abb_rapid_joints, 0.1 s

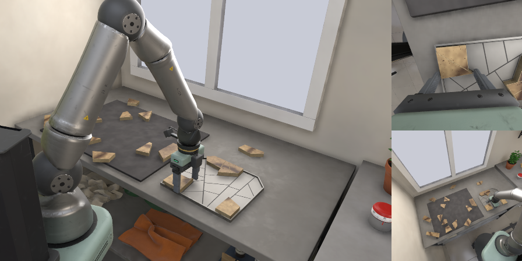R joints 45 22 5 129 -4 30 -103, 335 -248 24, 0 0 -100, 91 -41 0, 83. Torso joints 532. Base. Camera -553 -440 685, 87 17 -46, 22 -97 6
MoveAbsJ [44.7,21.6,5.1,128.9,-3.5,29.6,-102.5], vmax, fine, tool0;
g_MoveTo 82.9;
Set_torso [531.6];
Set_base [0.0,0.0,0.0];

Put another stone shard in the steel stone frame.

MoveAbsJ [44.8,21.0,5.2,128.8,-3.4,30.2,-102.6], vmax, fine, tool0;
g_MoveTo 91.9;
Set_base [0.0,-0.1,0.0];
